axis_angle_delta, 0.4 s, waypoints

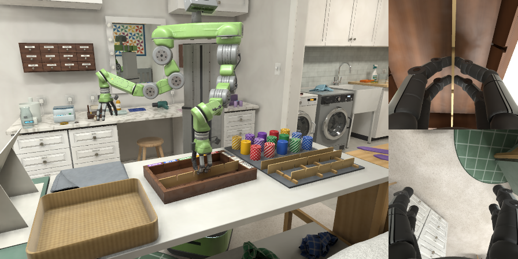R 180 -560 172, 0 0 -100, 100 2 0, 126, tips 18 -74 147, 18 74 147, -18 74 147, -18 -74 147. L 581 172 57, -1 -1 -100, 73 68 -2, 0, tips 18 6 146, 18 -7 146, -18 -7 146, -18 7 146. Base. Camera 1583 441 535, -92 -28 -27, -28 96 -1

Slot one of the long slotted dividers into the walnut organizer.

right position: 0.0 0.0 0.0; rotation: -1.00 -0.07 0.03 0.1; thumb: 0.0 0.0 0.0; index: 0.0 0.0 0.0; middle: 0.0 0.0 0.0; ring: 0.0 0.0 0.0
left position: 0.0 0.0 -1.1; rotation: -0.15 -0.95 0.27 0.2; thumb: 0.0 -1.6 -0.9; index: 0.0 2.4 -1.4; middle: 0.0 2.5 -1.4; ring: 0.0 -2.4 -1.4
base: 0.0 0.0 0.0
